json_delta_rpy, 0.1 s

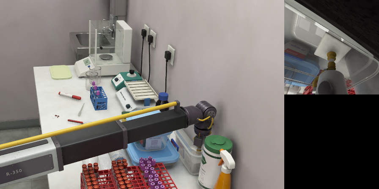R 787 -536 70, 0 0 -100, 0 -100 0, 40. Camera -463 -860 913, 82 39 -43, 46 -88 7

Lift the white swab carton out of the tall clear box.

{"arm": {"position": {"x": 0.0, "y": -0.1, "z": -1.5}, "grip": 0.00}}
